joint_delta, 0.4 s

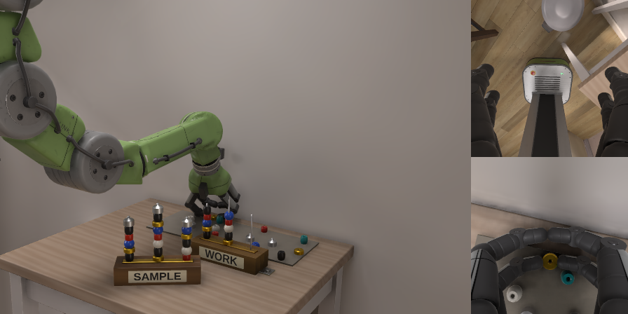R joints 43 1 37 59 165 82 -131, 514 -557 832, 43 -22 -87, -45 -89 0, 0, tips 18 -9 131, 18 6 131, -18 16 130, -18 -16 130. L joints -29 -12 87 38 119 148 -122, 459 -10 987, 0 0 -100, 0 -100 0, 126, tips 18 74 147, 18 -74 147, -18 -74 147, -18 74 147. Torso joints 742. Base. Camera -658 -377 1253, 96 -18 -23, -18 -98 3

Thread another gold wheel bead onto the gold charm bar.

R498485520518478527516500t500501499i500497499m500497499r500503499 L500499501500500500500500 B500500500
